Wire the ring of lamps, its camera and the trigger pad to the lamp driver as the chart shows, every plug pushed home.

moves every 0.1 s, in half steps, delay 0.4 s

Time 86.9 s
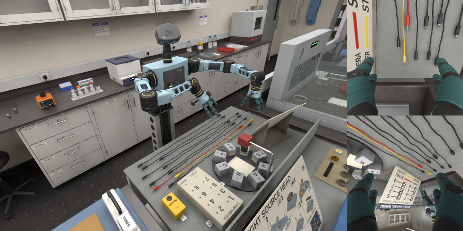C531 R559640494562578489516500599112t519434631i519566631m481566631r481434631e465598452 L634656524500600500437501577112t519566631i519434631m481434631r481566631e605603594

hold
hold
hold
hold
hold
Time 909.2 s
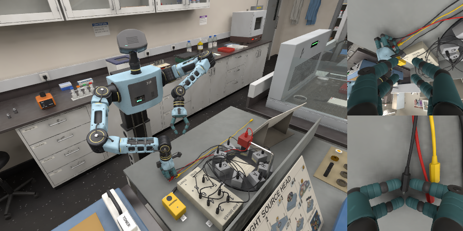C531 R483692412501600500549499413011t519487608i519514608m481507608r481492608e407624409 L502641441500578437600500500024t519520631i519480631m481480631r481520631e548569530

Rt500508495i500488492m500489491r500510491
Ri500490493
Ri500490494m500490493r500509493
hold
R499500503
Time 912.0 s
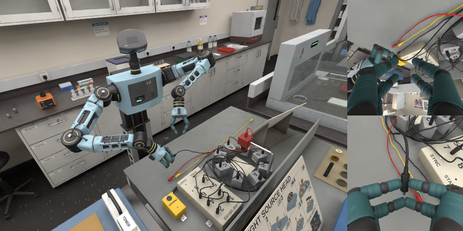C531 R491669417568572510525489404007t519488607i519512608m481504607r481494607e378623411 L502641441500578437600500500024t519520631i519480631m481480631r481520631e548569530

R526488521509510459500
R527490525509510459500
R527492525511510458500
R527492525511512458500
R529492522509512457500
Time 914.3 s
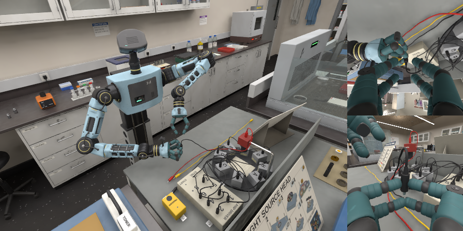C531 R507660428600500499499500400007t519488608i519512607m481504607r481494607e376649433 L502641441500578437600500500024t519520631i519480631m481480631r481520631e548569529

L502522457507502508500
L502520463504500507500
L500516470
L499512473501500502500
L499512477
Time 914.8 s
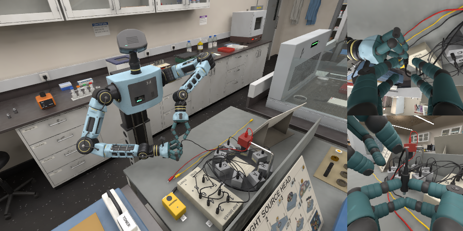C531 R507660427600500499499500400007t519488608i519512607m481504607r481494607e376649433 L503645434496581441600505500024t519520631i519480631m481480631r481520631e547570523

L497510480
L498506488
L498502494
Rt500507495i500491494
hold
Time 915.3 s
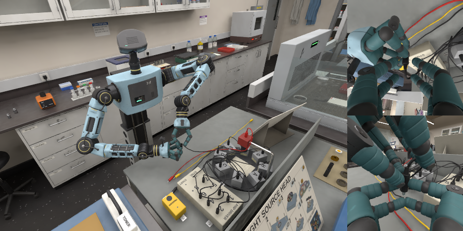C531 R507660427600500499499500400007t519488608i519511607m481504607r481494607e376649433 L503649426493582443600508500024t519520631i519480631m481480631r481519631e544574516

hold
hold
hold
L501500502
hold
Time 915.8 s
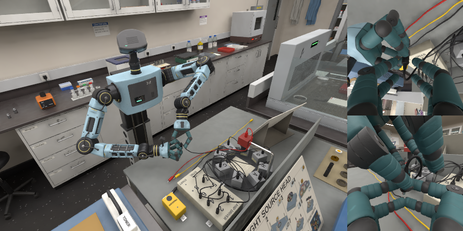C531 R507660427600500499499500400007t519488608i519511607m481504607r481494607e376649433 L503649424493582443600508500024t519520631i519480631m481480631r481520631e544574515

L501500502
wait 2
Lt500495500i500504500m500505500r500495500
hold
Lt500494500i500504500m500505500r500495500
Lt500494500i500504500m500505500r500495500
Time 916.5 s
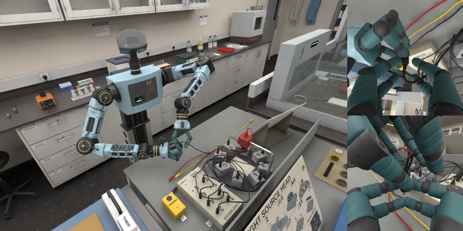C531 R507660427600500499499500400007t519488608i519511607m481504607r481494607e376649433 L503650424493582443600508500024t519520631i519480631m481480631r481520631e544574515

Lt500494500i500504500m500505500r500495500
Lt500497500i500504500m500505500r500495500
Lt500500499i500499500m500505500r500495500
Lm500505500r500495500
Lm500506500r500495500
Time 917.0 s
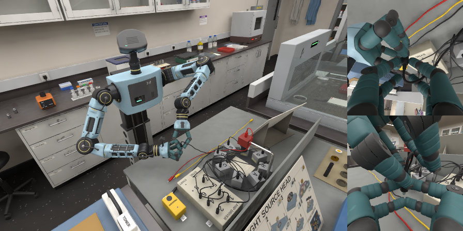C531 R507660427600500499499500400007t519488608i519511607m481504607r481494607e376649433 L503650424493582443600508500012t519513632i519485631m481486631r481514631e544574515

Lm500506500r500495500
Lm500506500r500495500
Lm500506499r500494499
Lm500504499
Lt500490496i500516494m500519490r500482491
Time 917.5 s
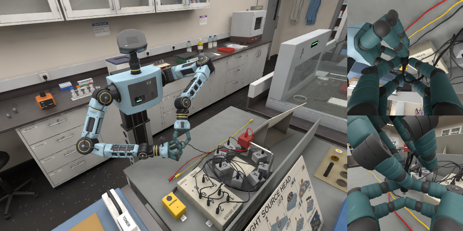C531 R507660427600500499499500400007t519488608i519511607m481504607r481494607e376649433 L503650424493582443600508500012t519513631i519484631m481493632r481507631e544574515

Lt500480490i500530484m500532478r500469479
Lt500474484i500538474m500540466r500460467
hold
Rt500507494i500491495 L499498503
Lt500476486
hold
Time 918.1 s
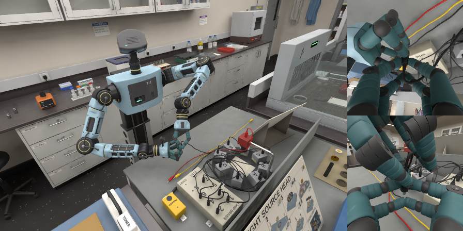C531 R507660428600500499499500400007t519488608i519511607m481504607r481494607e376649433 L503650424493582443600508500006t519511630i519488630m481496632r481505632e544574515

hold
Rt500504498i500495498m500495497r500505497
Rt500500501i500500499m500501500r500501500
Rt500498500i500502500m500502500r500498500
Rt500496499i500504499m500504499r500496499
Rt500493500i500507501m500511500r500490500
Rt500492501i500507501m500511501r500490501
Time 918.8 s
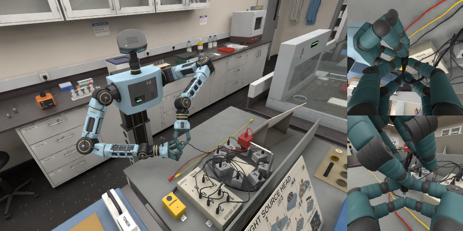C531 R506660427600500499499500400008t519488608i519512608m481505608r481494608e376649433 L503650424493582443600508500006t519510629i519488630m481496632r481505632e544574515

Rt500496501i500503501m500509501
Rt500500501i500501501r500496501
Rr500498501
hold
Rr500499500
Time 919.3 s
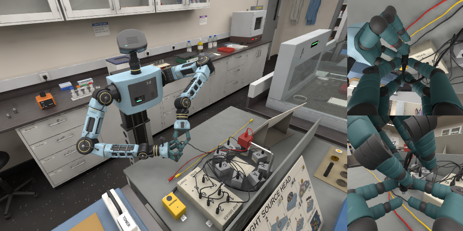C531 R507660427600500499499500400021t519481608i519518608m481514608r481486608e376649433 L503650424493582443600508500006t519510629i519488630m481496632r481505632e544574515

Rr500499500
R499502503 L499496503
R499506503 L499494503
R495510504 L499488503
R491514503 L499486503
R480514503 L499484503
R467510503 L499482503
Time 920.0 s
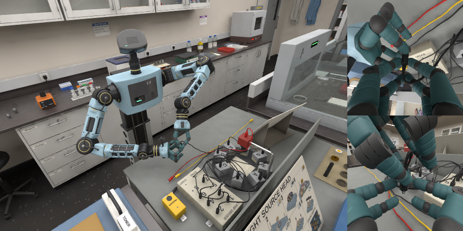C531 R507661427600500499499500400022t519481609i519519609m481519609r481481609e376649433 L503649424493582443600508500006t519510629i519488630m481496632r481505632e544574515

R448504503 L499480503
R432500504 L499480503
R436498505 L508472510499500498500
R461496505 L527460523496502495500
L542450536494502494500e518476559
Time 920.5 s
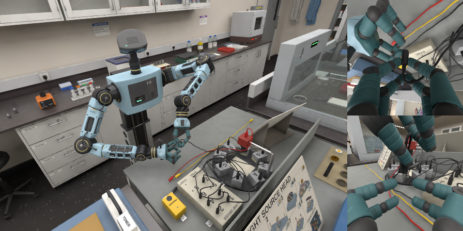C531 R502664428600500499499500400022t519481609i519519609m481519609r481481609e373648433 L503646424493582443600508500006t519510629i519488630m481496632r481505632e544573516

R499498504 L553444543491502492500
R501500504 L553442543491502492500
L550442542491502492500
L547440539491502492500
L546438537490502495500
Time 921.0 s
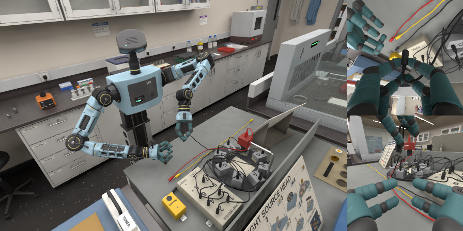C531 R493663428600500499499500400022t519481609i519519609m481519609r481481609e364643433 L509637429495580440600505499006t519510629i519488630m481496632r481505632e547568526

L544434536489504498500
L543432534489504499500e507506571
L543430534489504499500e504508568
L543428532489504499500e503514564
L540430531490504501500e501518559
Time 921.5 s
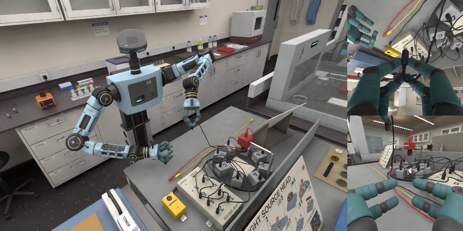C531 R493663428600500500500500400022t519481609i519519609m481519609r481481609e364643433 L519624437498576435600500497006t519510629i519488630m481496632r481505632e550568540

L539430529490502501500e498516551
L534432526492502501500
L529432524494502500500
L523436518494502500500
L517436513
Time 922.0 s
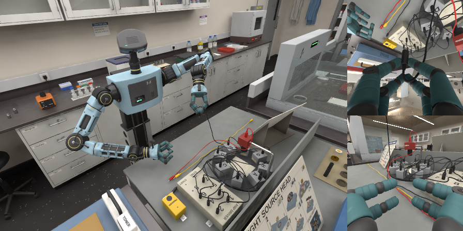C531 R493663428600500500500500400022t519481609i519519609m481519609r481481609e364643433 L530607445495569428600500494006t519510629i519488630m481496632r481505632e551571558

L514438510
L511438507
L508440506e492478496
L508440506
L509440508
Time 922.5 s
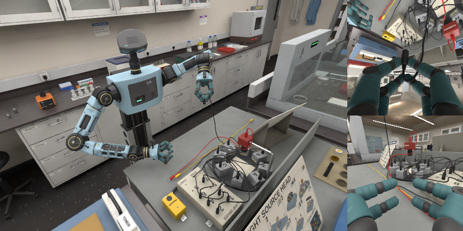C531 R493663428600500500500500400022t519481609i519519609m481519609r481481609e364643433 L535593448494567426600500492006t519510629i519488630m481496632r481505632e550573563

L509440508
L506452506
L501472504
hold
hold
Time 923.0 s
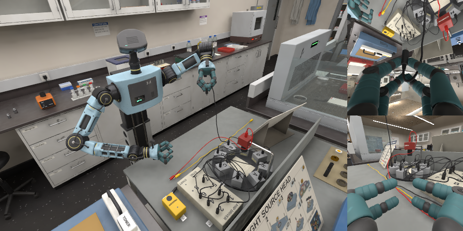C531 R493663428600500499499500400022t519481609i519519609m481519609r481481609e364643433 L538578450494567426600500492006t519510629i519488630m481496632r481505632e548568562

hold
L499498503
hold
R498500501
R497500499
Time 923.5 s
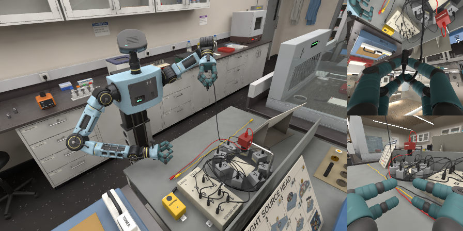C531 R493663428600500499499500400022t519481609i519519609m481519609r481481609e364643433 L539575450494567426600500492006t519510629i519488630m481496632r481505632e548567562

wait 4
L504486505
L511474509
L516464511
L516462511
L516462511
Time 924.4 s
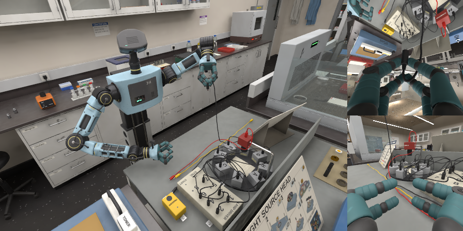C531 R493663427600500499499500400022t519481609i519519609m481519609r481481609e364642432 L539575450494567426600500492006t519510629i519488630m481496632r481505632e548567562

L516462509
L516462511e493486498
L516464511
L515462512
L515462512
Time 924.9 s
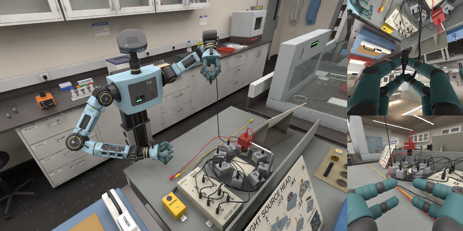C531 R493663428600500499499500400022t519481609i519519609m481519609r481481609e364642432 L543566452494567426600500492006t519510629i519488630m481496632r481505632e548566561

L516462511
L516466511
L511476507
hold
hold
